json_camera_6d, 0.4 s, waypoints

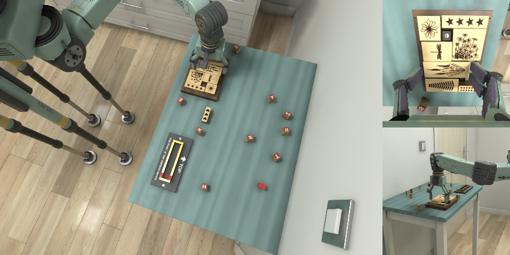R 69 -223 900, 6 30 95, -95 -28 15, 99. Base. Camera 832, -6 -30 -95
{"arm": {"position": [0.069, -0.223, 0.900], "rotation": [-0.313, 0.910, -0.270, -0.948, -0.282, 0.147], "gripper": 0.099}, "base": [0.000, 0.000, 0.000]}

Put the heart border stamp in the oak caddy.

{"arm": {"position": [0.067, -0.225, 0.873], "rotation": [-0.313, 0.911, -0.270, -0.948, -0.283, 0.147], "gripper": 0.099}, "base": [0.000, 0.000, 0.000]}
